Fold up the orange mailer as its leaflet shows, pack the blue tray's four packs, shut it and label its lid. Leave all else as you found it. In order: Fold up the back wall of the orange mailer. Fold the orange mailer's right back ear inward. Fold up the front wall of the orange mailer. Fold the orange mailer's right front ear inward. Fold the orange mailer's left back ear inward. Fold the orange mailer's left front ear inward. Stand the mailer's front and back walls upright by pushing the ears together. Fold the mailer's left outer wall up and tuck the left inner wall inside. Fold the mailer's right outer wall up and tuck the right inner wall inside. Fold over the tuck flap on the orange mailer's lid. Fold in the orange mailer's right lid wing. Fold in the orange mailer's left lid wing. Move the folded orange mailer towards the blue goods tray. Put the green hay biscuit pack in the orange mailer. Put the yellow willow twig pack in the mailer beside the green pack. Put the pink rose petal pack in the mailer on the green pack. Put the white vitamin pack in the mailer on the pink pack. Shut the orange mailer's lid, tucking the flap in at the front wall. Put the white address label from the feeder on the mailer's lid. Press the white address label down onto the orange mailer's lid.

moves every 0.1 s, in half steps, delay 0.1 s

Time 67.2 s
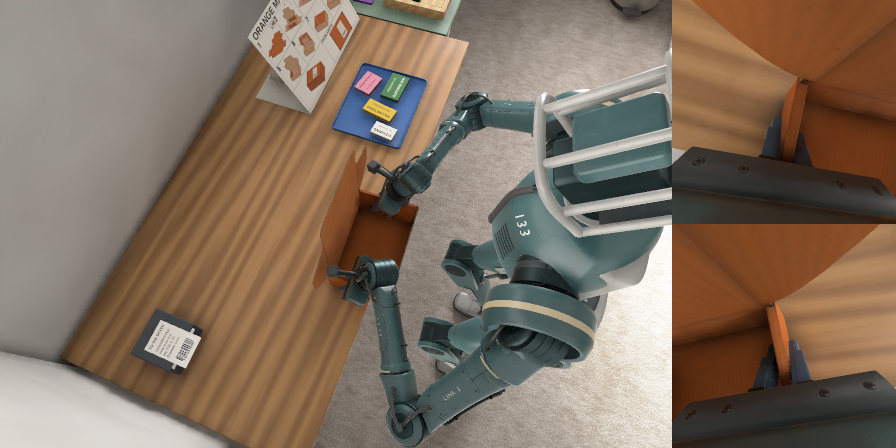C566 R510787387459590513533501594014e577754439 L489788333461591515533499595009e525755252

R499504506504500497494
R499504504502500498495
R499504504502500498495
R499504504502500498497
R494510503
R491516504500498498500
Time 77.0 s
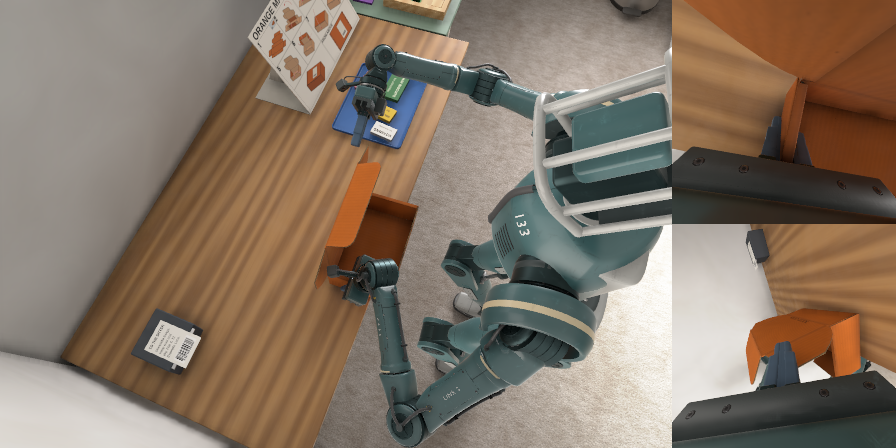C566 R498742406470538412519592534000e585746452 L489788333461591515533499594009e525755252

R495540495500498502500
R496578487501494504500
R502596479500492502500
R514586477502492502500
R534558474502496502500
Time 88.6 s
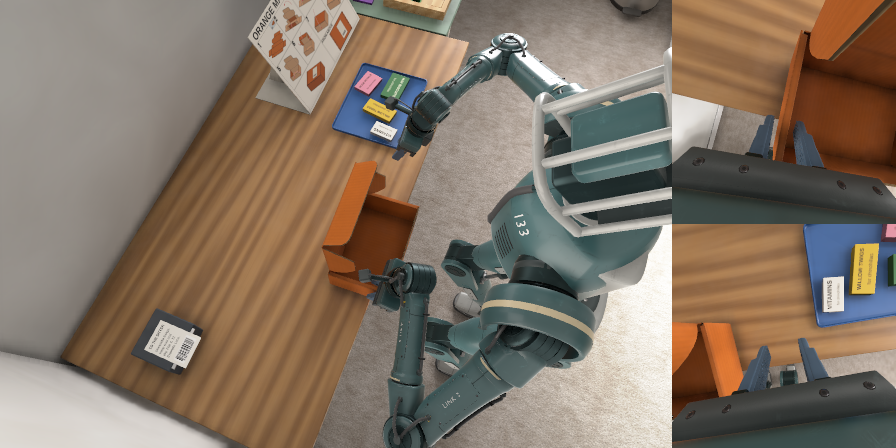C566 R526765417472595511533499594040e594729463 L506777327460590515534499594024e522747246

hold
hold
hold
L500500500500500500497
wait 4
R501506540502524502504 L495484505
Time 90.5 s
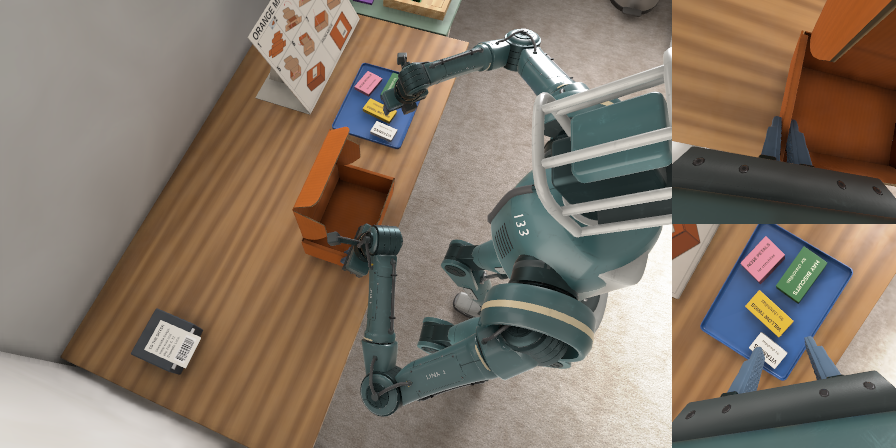C566 R528771458491593536595496532057e602728466 L489771347461590516536499593009e511748268

R505510582504556501503 L455512553502502502500
R505512584507556503500 L460518548
R507512586507556503504 L468524536500502500500
R507512586504556501500 L482524522
R505510584504552501500 L493520507502502502517
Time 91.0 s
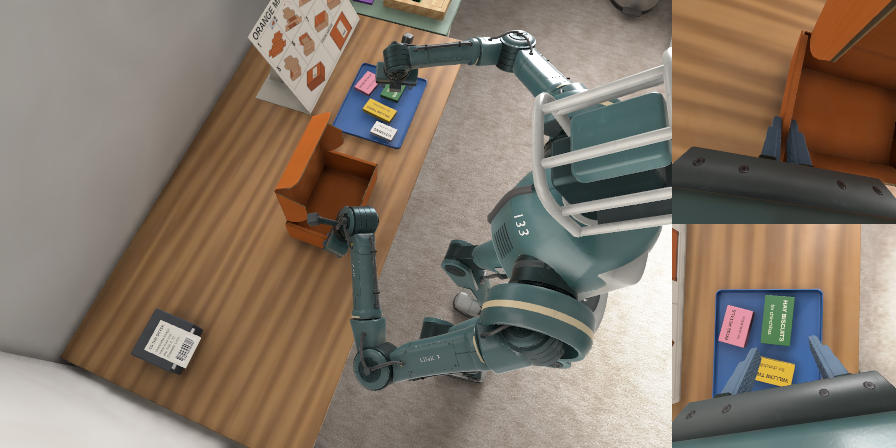C566 R530774483513591540597497475068e597729464 L478775360461591516537500593009e509748279

R503506550504532501500 L500512500
R501500518502512502500
hold
hold
hold
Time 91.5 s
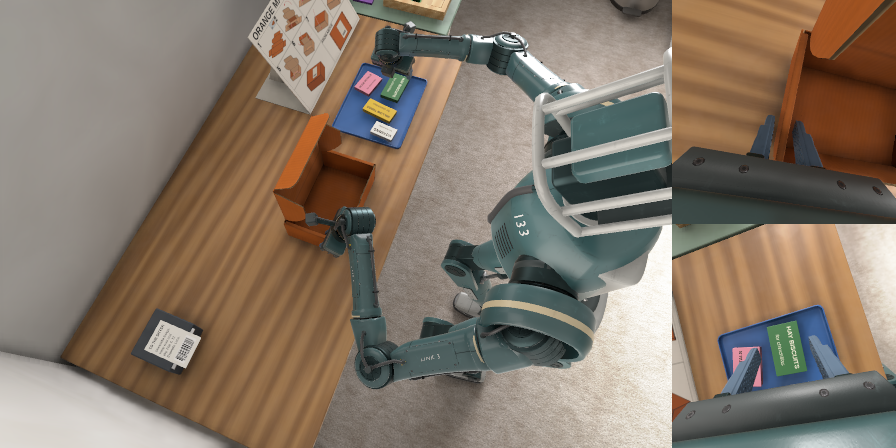C566 R530775492520590538590499456068e594729464 L477777360460590517538499593026e509748279

hold
hold
L502500498
hold
R500498500
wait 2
R500506500 L500460500500500500504
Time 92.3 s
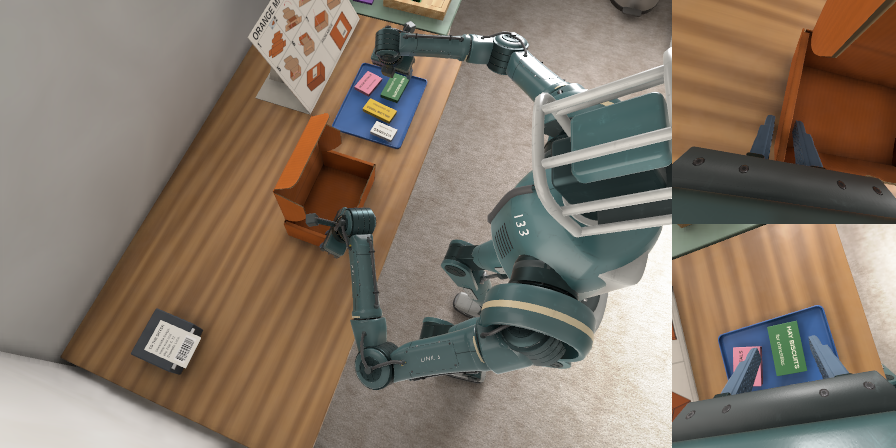C566 R530775492520590538590499456068e594729464 L477777360460590517538499593026e509748278

R500512500 L499424496500500500514
R500516500 L504422477500500502500
R500516500 L510448452501500504512
R500514498 L511470427503500506500
R500514500 L513484412503500508511e518490407
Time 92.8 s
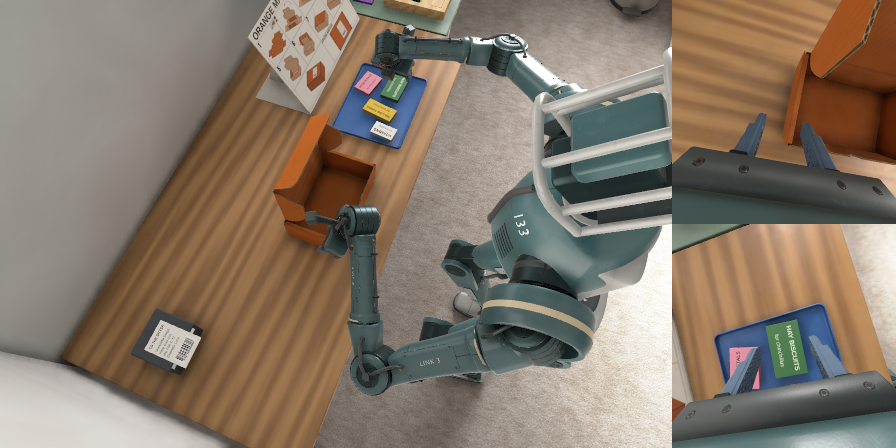C566 R530778492520590538590499456068e594730463 L479763353458589518538499593050e507744276

R500514500 L514490408503500508500
R500514500 L513492412501498508500
L509494446
R500504500 L503498481500500502500
hold
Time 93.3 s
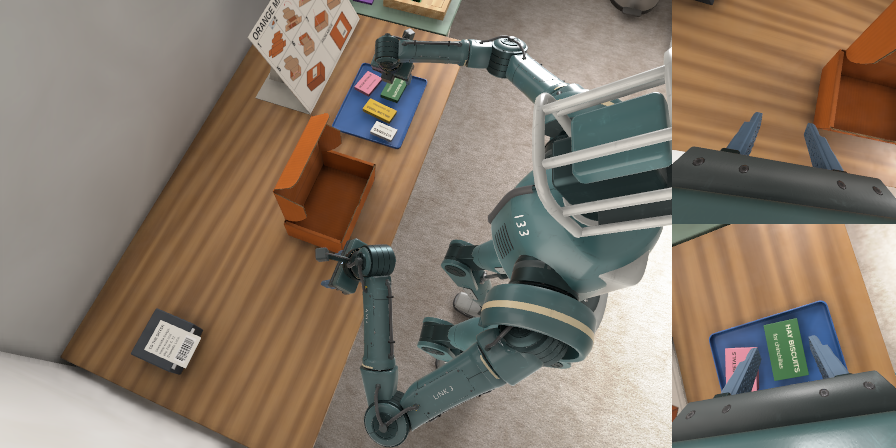C566 R530781492520590538590499456068e594731463 L482760334453586520537499593060e513741253

hold
L500500500 E497500
E481500
E452500
E419500
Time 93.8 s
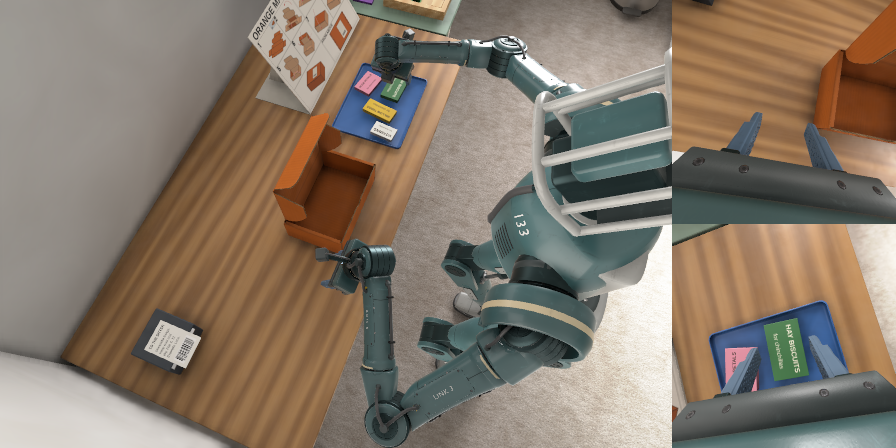C566 R530781492520590538590499456068e594731463 L482760334453586520538499593060e513741253

E395500
E388500
E403500
E434500
hold
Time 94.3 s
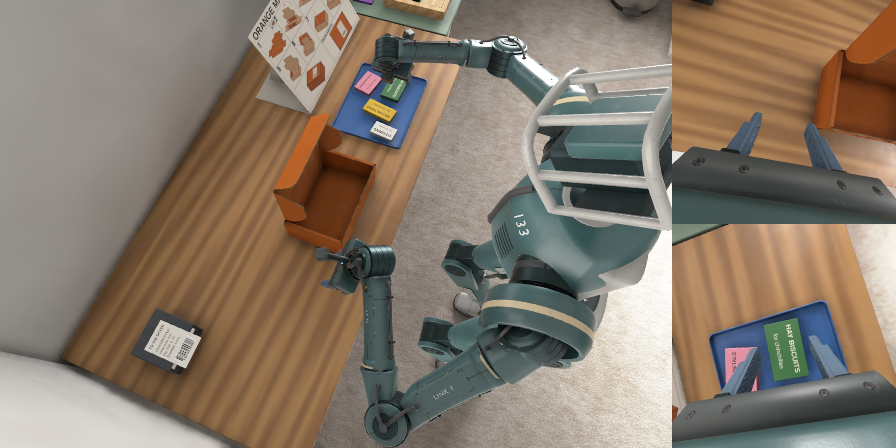C566 R530781492520590538590499456068e594731463 L482760334453586520538499593060e513741253

hold
hold
hold
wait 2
R500526503
R500550503
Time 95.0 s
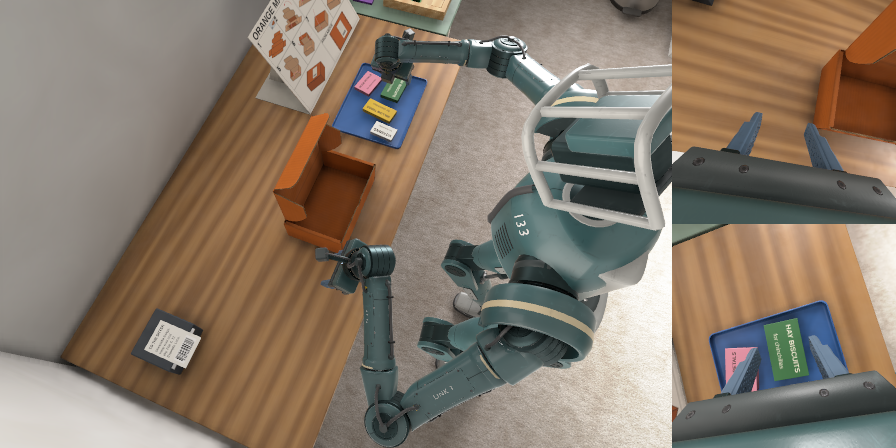C566 R530781492520590538590499456068e594732463 L482760334453586520538499593060e513741253

R500554503
R499540501e498508496
R500520503
R500506500
R500500500
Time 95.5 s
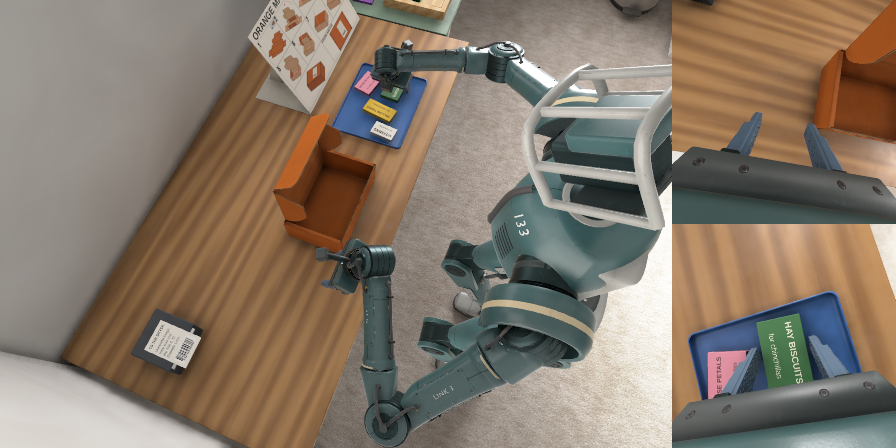C566 R530791492520590538590499456068e594734461 L482760334453586520538499593060e513741253

R500500500500500500496
hold
hold
R500500500500500500496
hold
R500500500500500500496
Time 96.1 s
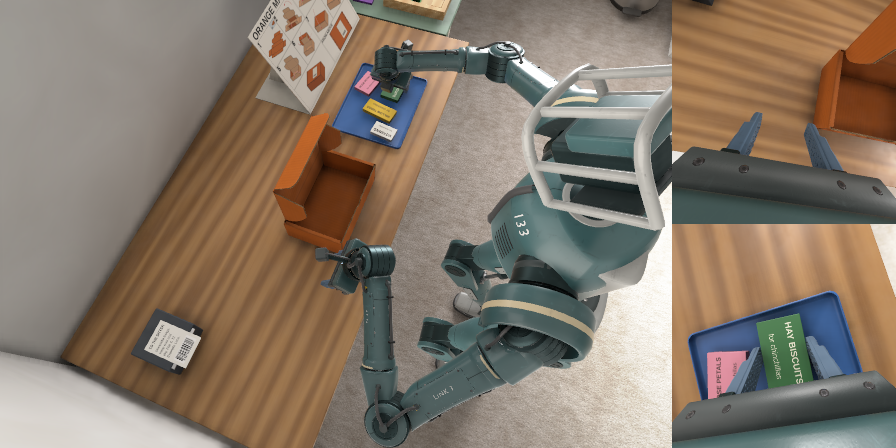C566 R530791492520590538590499456060e594734461 L482760334453586520538499593060e513741253

hold
R500500500500500500496
hold
R500500500500500500496
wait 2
R500464500
R500426500
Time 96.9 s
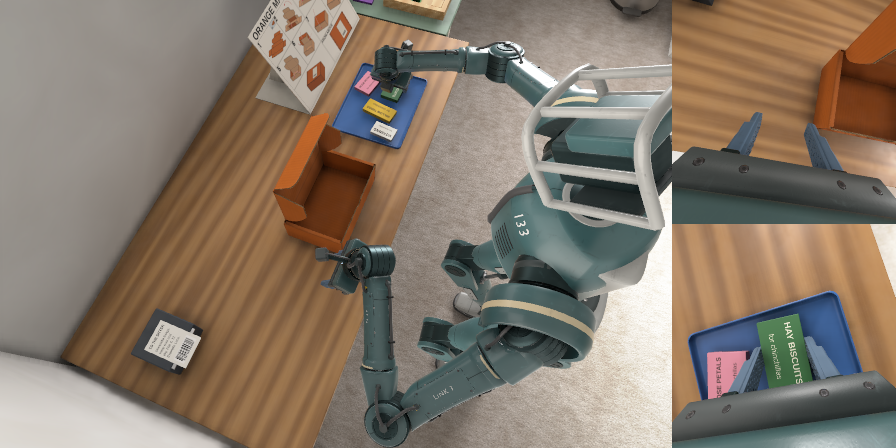C566 R530791492520590538590499456056e594734461 L482760334453586520538499593060e513741253

R497396494500498500500
R493390487500490500500
R481410476500470500500
R471442467500450500500e507476510
R467470462500440500500e511482508
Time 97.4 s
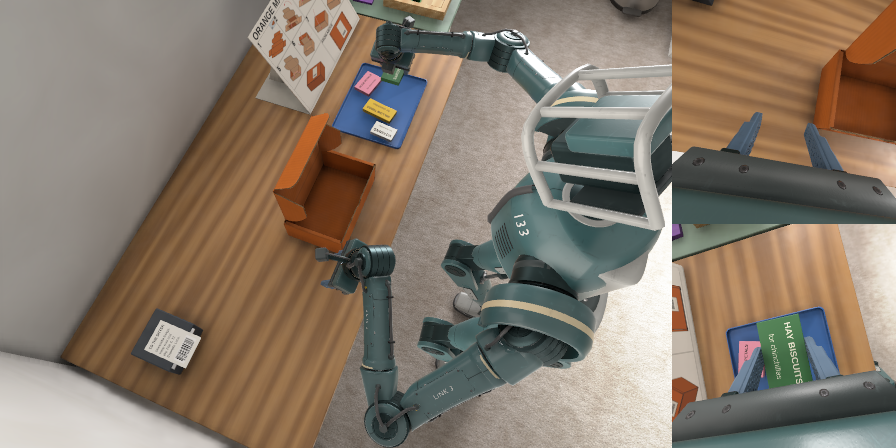C566 R528768490516590540594499465056e595727464 L482760334453586520538499593060e513741253

R468484464500438500500
R468494464500438500500
R471498464500438500500
R471502464500438500500
R471502461499438499500
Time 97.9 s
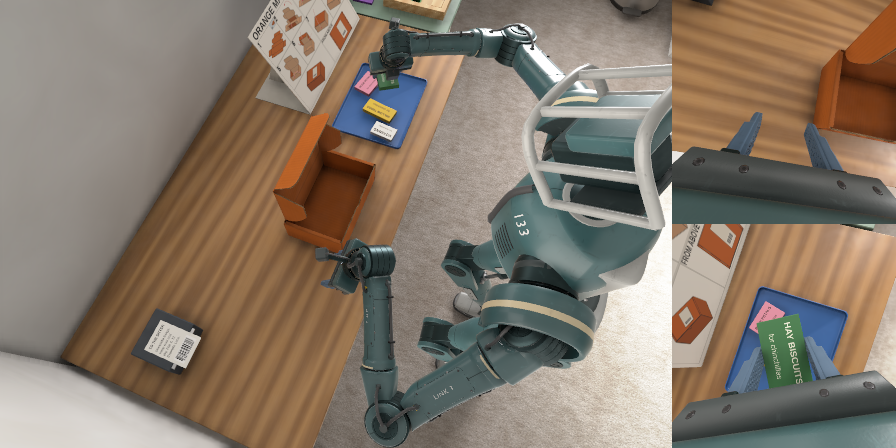C566 R520763480492590542598499521056e598724466 L482760334453586520538499593060e513741253

R469504457499438499500
R472504454500438500500
R472506448500438500500
R470506441500438500500e501496501
R467506424500440500500
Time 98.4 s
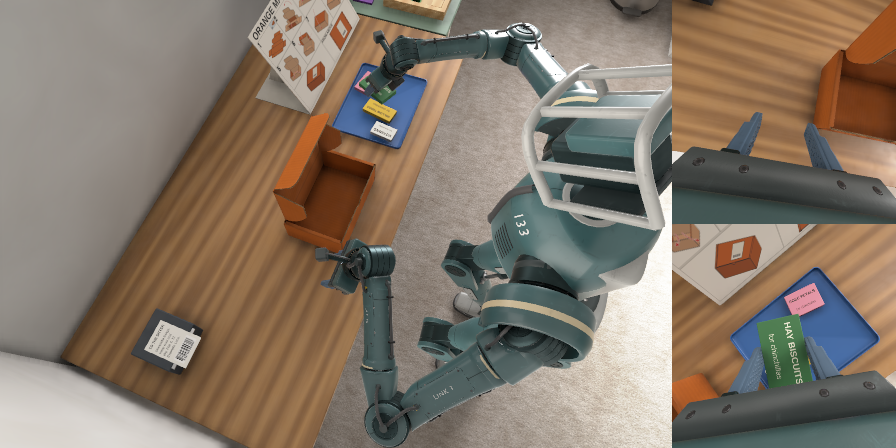C566 R512764468471591531571499571056e601725467 L482760334453586520538499593060e513741253

R468504409500444500500
R478500390500462500500
R490494380500482500500
R502492374500494500500
R506492375
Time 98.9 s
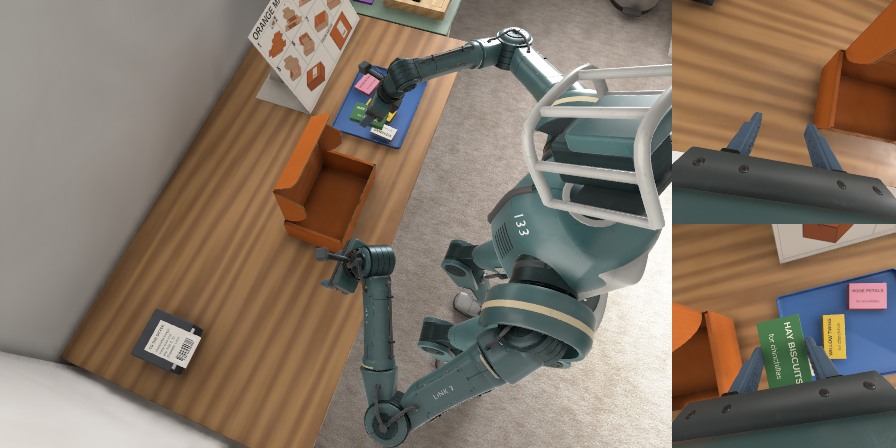C566 R506765442462591517538499593056e595727464 L482760334453586520537499593060e513741253

R496496377e430512469
R481498379
R458502385
R441508391
R429510395
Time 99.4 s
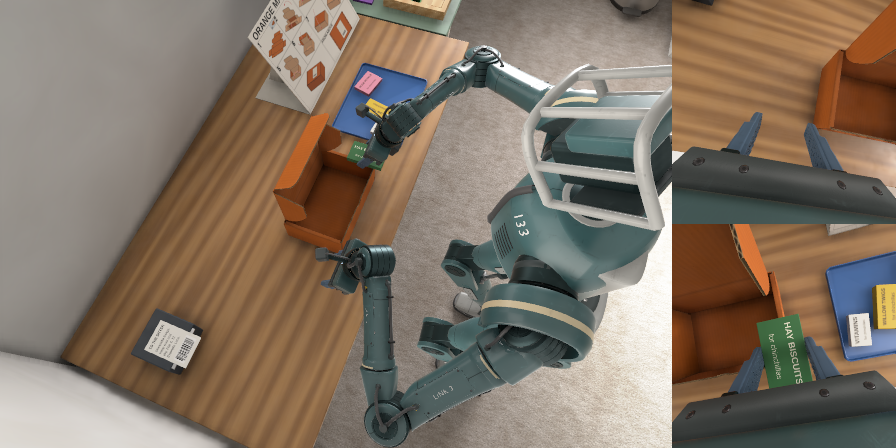C566 R503764410461591517537498593056e575731454 L482760334453586520537499593060e513741253

R422510400499498501500
R422510403
R427512408e435492412
R454506442e459488444
hold
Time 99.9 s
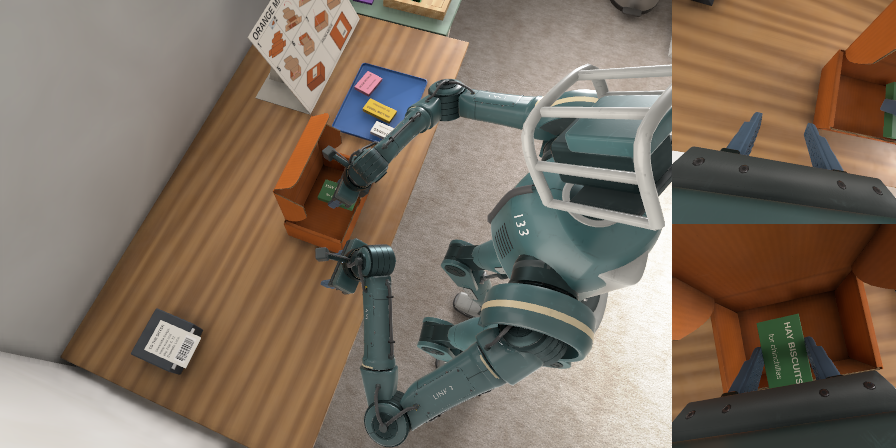C566 R484767383462591517536498593056e553732430 L482760334453586520537499593060e513741253

R499500501499500501500
hold
R496506502
R482540507
R471576513
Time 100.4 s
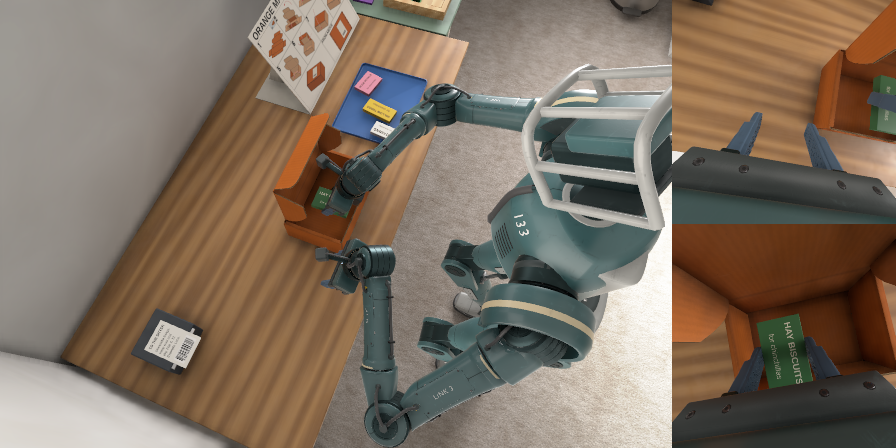C566 R481767381461591516537499593056e552732428 L482760334453586520538499593060e513741253

R476594510
R487588505
R497570500
R500552500500500500511
R500528500
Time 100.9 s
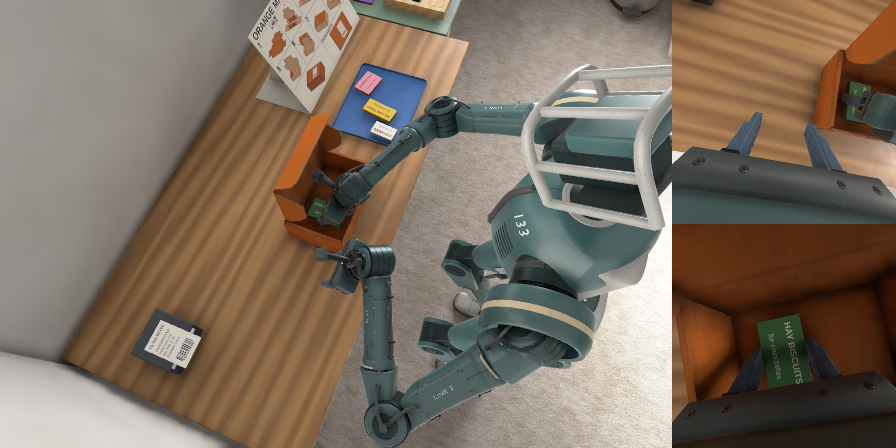C566 R477788383461591516537499593056e554740425 L482760334453586520537499593060e513741253

hold
hold
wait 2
R500448497e490474507
R504400496e483454514
R523382508
